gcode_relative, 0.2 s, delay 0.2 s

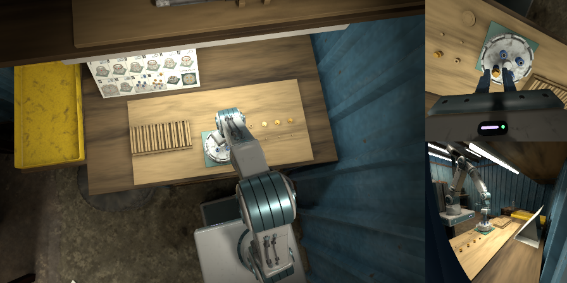R 477 20 118, -2 -2 -100, -39 92 -1, 24. Base. Camera 284 122 1128, 18 -5 -98, -23 -97 0

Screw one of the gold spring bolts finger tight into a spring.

G91 G1 X0.0 Y0.1 Z0.6 A0.5 B0.2 C23.9 S24.2
